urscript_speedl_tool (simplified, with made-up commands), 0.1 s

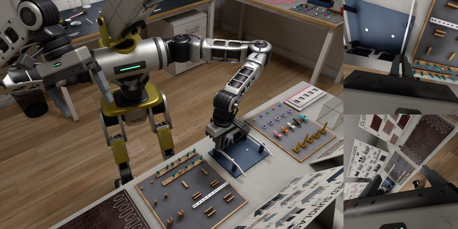R -217 366 459, 31 90 -32, -94 34 6, 110. L 142 721 633, 0 100 1, -82 0 -57, 8. Base. Camera 799, -3 66 75, 100 5 0

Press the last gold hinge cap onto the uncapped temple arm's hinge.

right: speedl(in_tool([0.000, 0.000, 0.000, 0.00, 0.00, 0.00]), a=5)
right: rq_move(0)
left: speedl(in_tool([-0.001, 0.005, 0.031, 0.00, 0.00, 0.00]), a=5)
left: rq_move(255)
set_base([0.000, 0.000, 0.00])
